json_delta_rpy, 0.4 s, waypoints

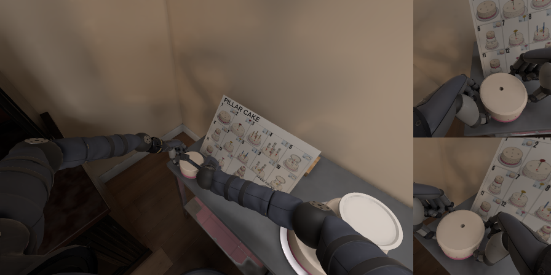R 542 155 32, 12 39 -91, 96 -28 0, 31, tips 12 16 124, 14 79 125, 6 44 74, -10 41 66, -21 39 60. L 570 252 35, -11 -39 -91, -96 27 0, 30, tips 12 -16 124, 14 -79 125, 6 -44 75, -10 -40 66, -21 -39 60. Base. Head 15 49. Camera 125 21 746, 64 17 -75, 26 -97 0

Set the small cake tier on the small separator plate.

{"right": {"position": {"x": -1.0, "y": 4.5, "z": 1.7}, "rotation": {"roll": -0.1, "pitch": 0.3, "yaw": 0.8}, "grip": 0.16, "thumb": {"thumb_x": 2.8, "thumb_y": 3.0, "thumb_z": 0.0}, "index": {"index_x": 1.0, "index_y": -2.2, "index_z": 0.1}, "middle": {"middle_x": 0.0, "middle_y": 0.0, "middle_z": -2.0}, "ring": {"ring_x": 0.0, "ring_y": 0.0, "ring_z": -2.0}, "little": {"little_x": 0.0, "little_y": 0.0, "little_z": -2.0}}, "left": {"position": {"x": -2.1, "y": -5.7, "z": 0.9}, "rotation": {"roll": -0.1, "pitch": -0.3, "yaw": -0.3}, "grip": 0.17, "thumb": {"thumb_x": 3.9, "thumb_y": -2.9, "thumb_z": 0.0}, "index": {"index_x": 2.0, "index_y": 2.8, "index_z": 0.0}, "middle": {"middle_x": 0.0, "middle_y": 0.1, "middle_z": -0.8}, "ring": {"ring_x": -0.1, "ring_y": 0.7, "ring_z": -0.5}, "little": {"little_x": 0.0, "little_y": 0.0, "little_z": -1.0}}, "head": {"pan": -0.4, "tilt": 0.0}}
